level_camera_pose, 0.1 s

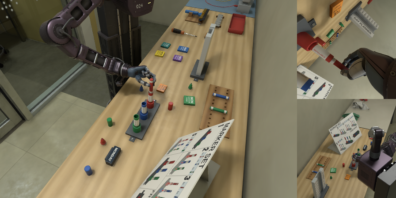R 20 542 602, 57 6 -82, 82 -1 57, 9, tips 13 29 104, 20 50 105, 4 50 104, -9 36 48, -18 35 44. Base. Camera 695, 1 73 69, 100 -2 0
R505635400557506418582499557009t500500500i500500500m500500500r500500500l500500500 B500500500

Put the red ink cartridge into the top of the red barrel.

R505637400557506418582499557000t510547460i494472482m499475484
